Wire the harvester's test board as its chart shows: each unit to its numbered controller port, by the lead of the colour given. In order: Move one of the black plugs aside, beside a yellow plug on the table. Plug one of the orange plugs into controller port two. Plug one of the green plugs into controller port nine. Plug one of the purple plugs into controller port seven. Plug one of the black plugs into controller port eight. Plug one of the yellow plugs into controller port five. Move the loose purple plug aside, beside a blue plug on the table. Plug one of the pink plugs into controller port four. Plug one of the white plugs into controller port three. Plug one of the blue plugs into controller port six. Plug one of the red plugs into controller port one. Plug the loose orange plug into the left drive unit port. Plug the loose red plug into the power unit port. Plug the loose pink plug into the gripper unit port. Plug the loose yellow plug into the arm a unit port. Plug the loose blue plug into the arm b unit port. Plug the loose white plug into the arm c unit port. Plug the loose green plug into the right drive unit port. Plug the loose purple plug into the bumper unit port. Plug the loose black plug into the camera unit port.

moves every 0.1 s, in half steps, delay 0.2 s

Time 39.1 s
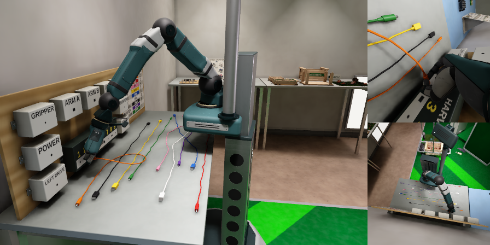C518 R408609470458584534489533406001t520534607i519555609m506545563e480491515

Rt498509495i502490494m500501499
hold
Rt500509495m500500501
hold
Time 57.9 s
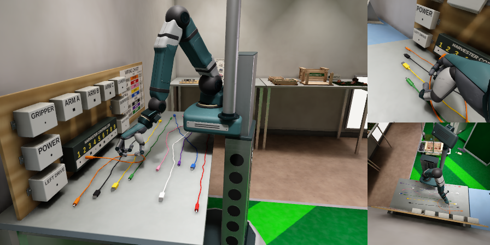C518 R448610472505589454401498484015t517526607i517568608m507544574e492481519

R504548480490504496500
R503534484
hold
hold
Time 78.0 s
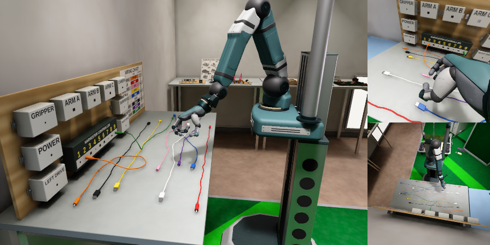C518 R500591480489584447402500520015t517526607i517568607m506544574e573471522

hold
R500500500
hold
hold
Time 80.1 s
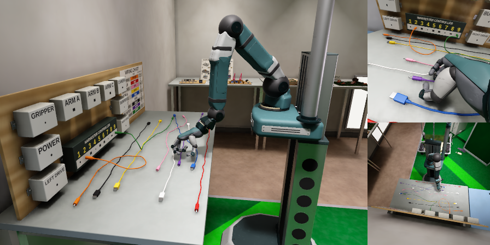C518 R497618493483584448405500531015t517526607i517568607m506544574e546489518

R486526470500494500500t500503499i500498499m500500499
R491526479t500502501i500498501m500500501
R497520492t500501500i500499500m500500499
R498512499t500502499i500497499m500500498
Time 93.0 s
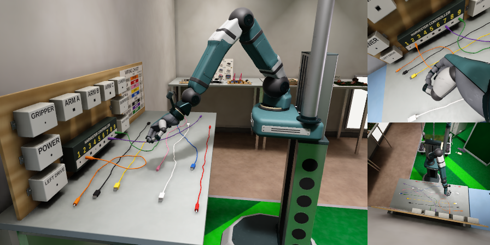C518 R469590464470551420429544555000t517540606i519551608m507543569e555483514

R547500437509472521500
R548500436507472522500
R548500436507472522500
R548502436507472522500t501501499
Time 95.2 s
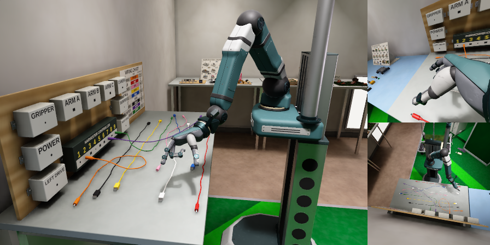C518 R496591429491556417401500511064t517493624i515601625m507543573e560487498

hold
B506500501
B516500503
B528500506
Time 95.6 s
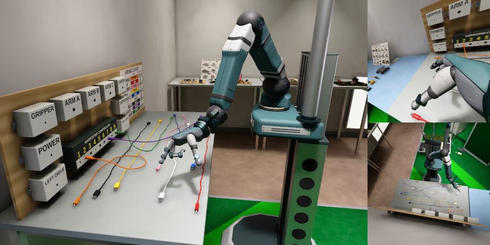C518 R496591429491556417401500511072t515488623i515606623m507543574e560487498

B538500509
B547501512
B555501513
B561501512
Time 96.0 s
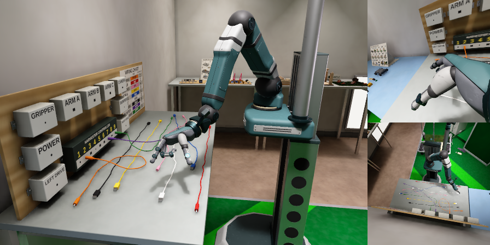C518 R487591430492556417400500510072t515488623i515606623m507543574e550487500

B565501512
B567501514
B567501514
B565501513
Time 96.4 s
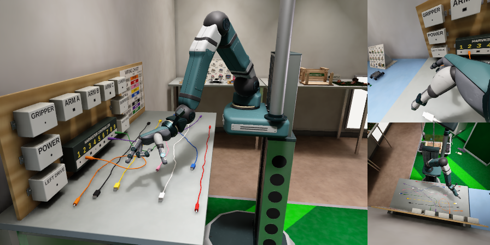C518 R463591431496556417400500505072t515488623i515606623m507543574e520487504

B560501512
B554501511
B546500509
B537500506
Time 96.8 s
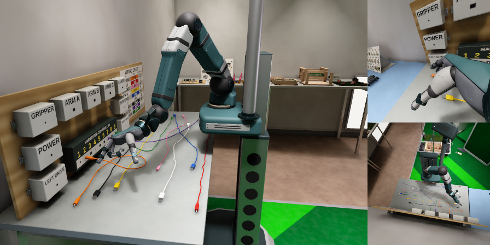C518 R443591431499556417400500502072t515488623i515606623m507543574e501487506

B526500505
B514500504
R503498500
hold
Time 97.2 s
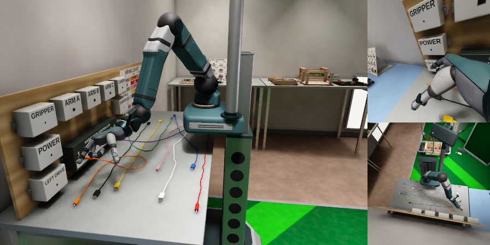C518 R429591431501556417400500499072t515488623i515606623m507543574e486487508

hold
hold
hold
hold
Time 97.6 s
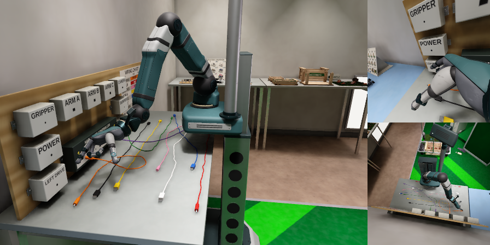C518 R429591431501556417400500499072t515488623i515606623m507543574e485487508

hold
hold
hold
hold
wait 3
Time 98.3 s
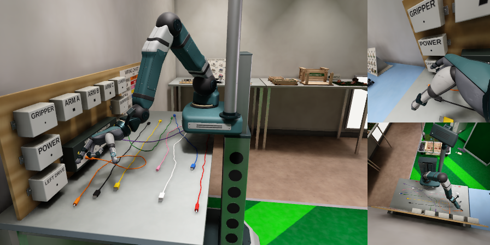C518 R429591431501556417400500499072t515488623i515606623m507543574e485487508

hold
Rt500503501i500497501
R500504503t500513501i500482502
R499510504t500513501
R499514507t500512500i500486500
R499514507t499510500i500489500
R499516507500502500500t500513500i500488500
R498518509t500514500i500487500
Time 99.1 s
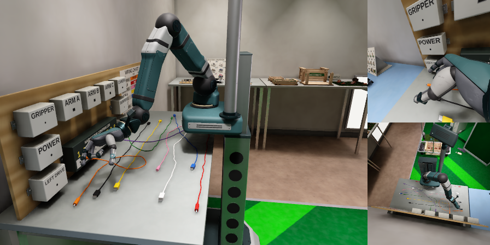C518 R429593432500556417400500499050t516501624i515588625m507543574e484488507

R499520510t500511500i500488500
R499524510500502500500t500510500i500495500
R498526511t500505500
R497526513500502500500t501506499i501491498m500500499
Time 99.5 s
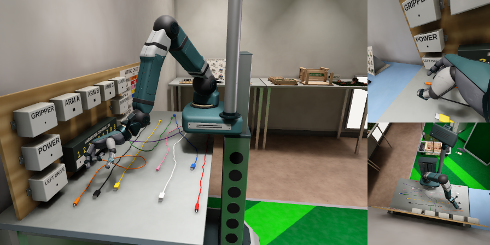C518 R428596434500556417400500500028t515515624i515574625m507543574e482490506

R498528514500502500500t500502500i500497500m499500500
R498528514500502500500t500504499i500495499
R497528513500502500500t501515497i502488497m500500498
R497526513500502500500t500503500i500498500m500501500
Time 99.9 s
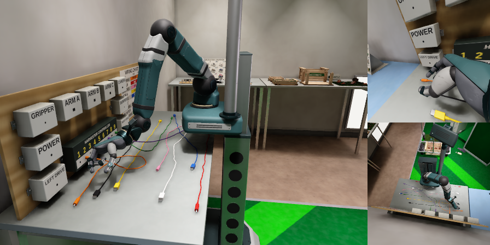C518 R428602436498556417400500502018t516522624i516567625m506543574e479493504

R498526511500502500500t501508499i501493499m500500498
R498522511500502500500t499493502i498509502m500500502
R498520511
R499520510500502500500
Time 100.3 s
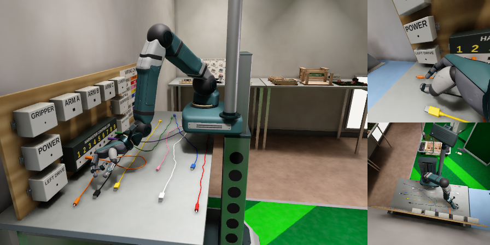C518 R427608439497556417400500503009t516529623i516562624m506544573e476497502

R499518507
R498516506
R498512506i500501500
R499510507500502500500
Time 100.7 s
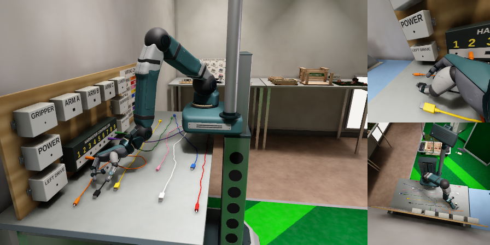C518 R427613441496556417400500504017t515524625i515569625m506543575e473501501

R499506504
hold
hold
hold
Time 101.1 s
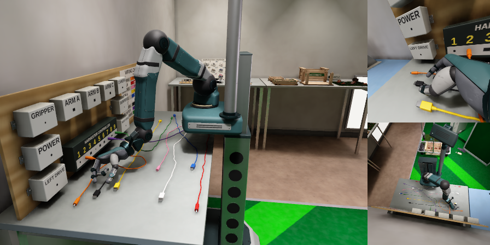C518 R427615442496556417400500505018t515524625i515570625m506543575e473503500

R496506480500498500500
R492514464500496500500
R490522462500496500500
R494528471
R497524485500498500500
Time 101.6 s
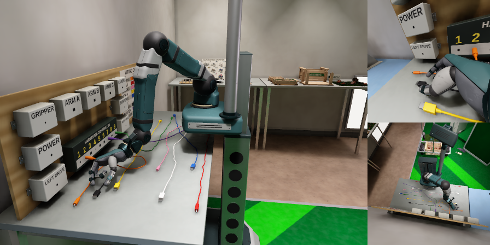C518 R426616438497556417400500504018t515524625i515570625m506543575e472505499

R498516496
R499508502
hold
hold
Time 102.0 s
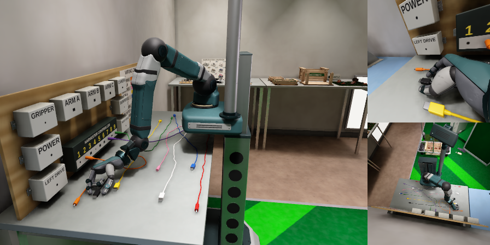C518 R425621434498556417400500502018t516524625i515570625m506543575e471510496

Rt498506499i499496500
hold
Rt499506500
Rt499504500i500494500
Rt499503500
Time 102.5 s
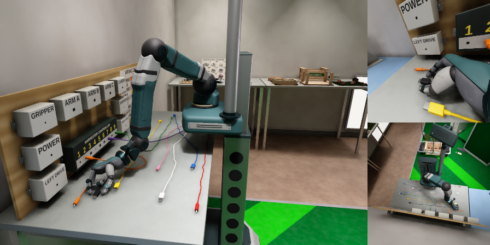C518 R425621434498556417400500502013t516528624i515568626m506543575e471510496

Rt499504500i500494500
Rt499504500i500493500
Rt499504500i500493499
Rt499505500i501492499
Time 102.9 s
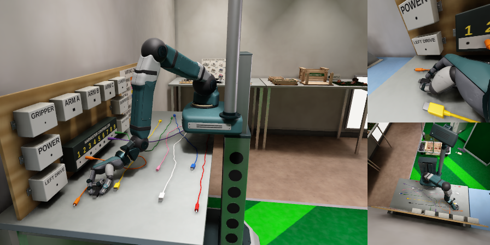C518 R425621434498556417400499502009t516531624i515565626m506543575e471510496

Rt499501500i500494499
Rt499506498i501492498m500500499
Rt500511496i502487495m500500497
Rt500515495i502483494
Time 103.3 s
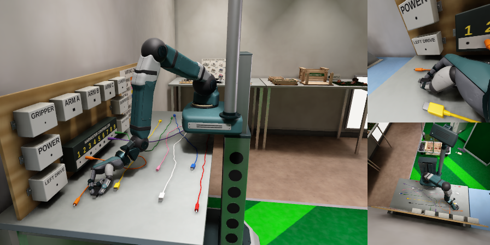C518 R425621434498556417400500502004t516533625i516561626m506543575e471510496

Rt500515495i502485495m500500497
Rt500515495i502485495m500500497
Rm500500497
Rm500500497
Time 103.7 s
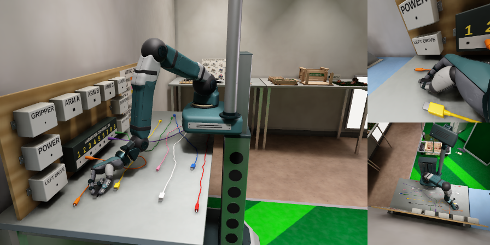C518 R425621434498556417400500502003t516534624i516559626m506544572e471510496

hold
Rm500500497
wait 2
R503496500m500500497
R504486501500500500500
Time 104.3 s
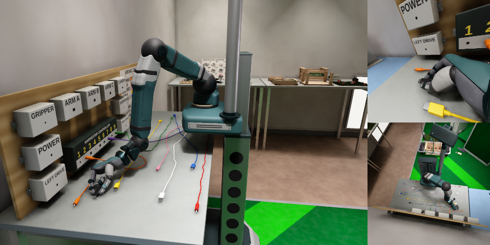C518 R425621434498556417400499502003t516534624i516559626m506544567e471510496

R513466501500498500500t500512496i502487495m500500497
R526454501500496500500t500508497i501491497m500501498
R554462502500492500500t500507498i501493498m500501499
R581478504500488500500
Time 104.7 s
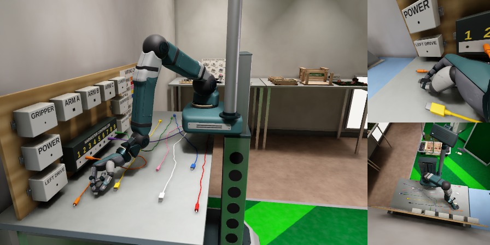C518 R427616434499556417400500501003t516533624i516559626m507544564e473507497

R597486504500486500500t500509498i501492498m500500501
R602490504500484500500t501510497i502490497
R605494504500482500500t501511497i502488496
R604494502501482498500t501512496i502487495m500500499
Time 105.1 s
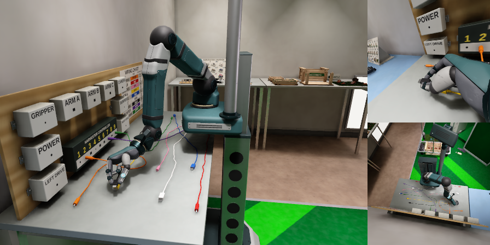C518 R444611435506556417400499493004t515533624i515560626m507545563e480499497

R602494504501482498500t501514496i502486495
R598492503500482500500t502515495i503485495
R584494501500484500500
R564496500498488499500
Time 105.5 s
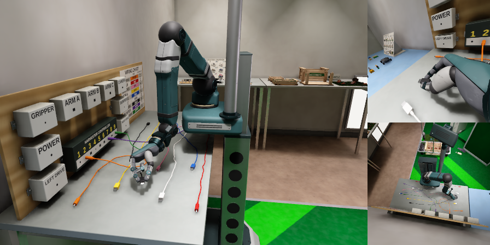C518 R466610437516557419402500480003t515534624i516559626m507545563e488496495

R538498499498492499500t502513496i501487495
Rt501508498i500491497
Rt502506499i500492498
Rm500500501
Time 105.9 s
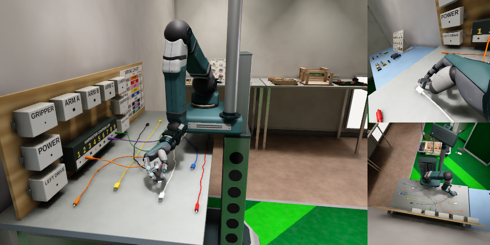C518 R477609437523556421404500473003t515534624i516560626m507545563e494494493

Ri501492498
Rt501508498
hold
B499500498
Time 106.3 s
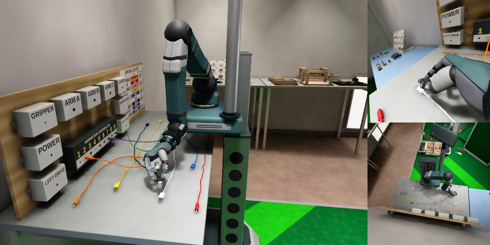C518 R477609437523556420404500472004t516533625i516560626m507545563e494494492

B495500491
B489500480
B482500469
R500498503 B477501459
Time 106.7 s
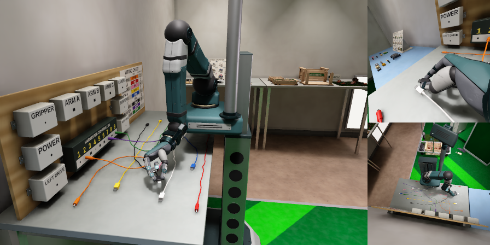C518 R476609438522556420403500474004t516533625i516560626m507545564e494494493

B472501450
R499500502500500500500 B468502443
R500500500 B464502437
B461503431
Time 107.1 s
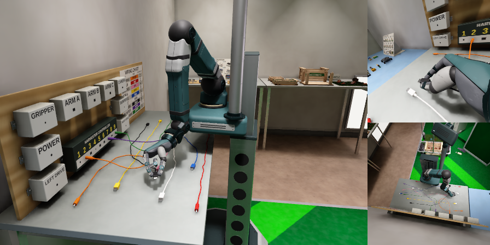C518 R473609444511556418401500486004t516533625i516560626m507545564e498494496

B458503427
R499500502 B456503423
B454503421
B454504418
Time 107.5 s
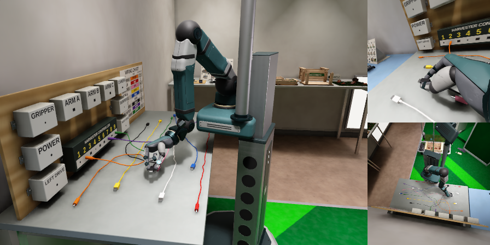C518 R469609458491556418401500511004t516533625i516560626m507545564e506494503

B454504418
B455504422
B455503425
B458503429
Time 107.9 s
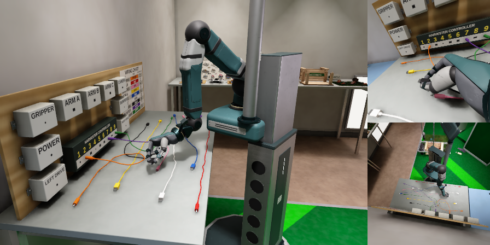C518 R468609471473556422405500532004t516533625i516560626m507545564e512494507

B461503432
B465503439
B469502447
B474502456
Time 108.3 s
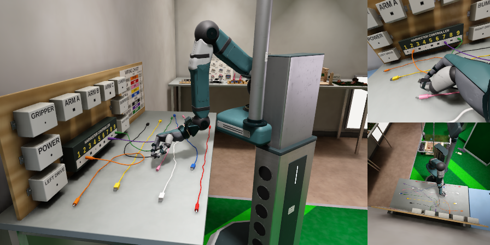C518 R470609483457556429414500552004t516533625i516560626m507545564e521494508

R500500500 B478501463
B484501473
B490501482
B495501490
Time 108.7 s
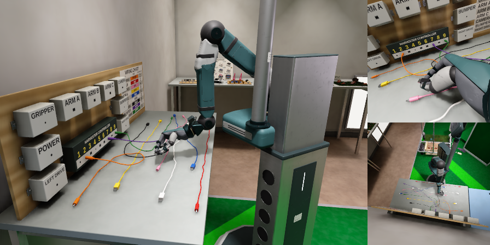C518 R473609490449556435422500562004t516533625i516560626m507545564e527494508

R498500499 B493501490
B481501478
R501498498 B466502463
B453503453
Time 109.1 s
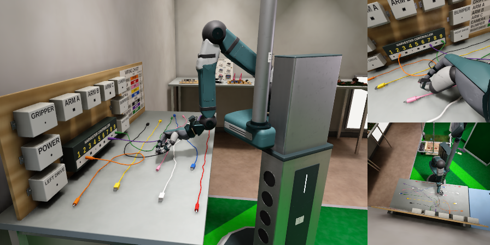C518 R474609492446556437424500565004t516533625i516560626m507545564e529494508

B446503446
R500500503 B444503444
B447503446
B455502454
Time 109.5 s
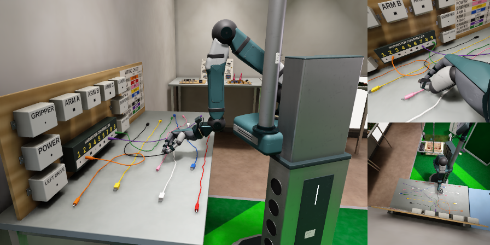C518 R481609492437556446435500576004t516533625i516560626m507545564e538494501

B468501468
R499502502 B484501485
R497502500
hold
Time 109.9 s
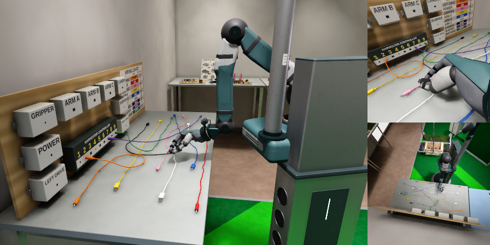C518 R487609491431556455445500584004t516533625i516560626m507545564e545494492

hold
hold
hold
hold
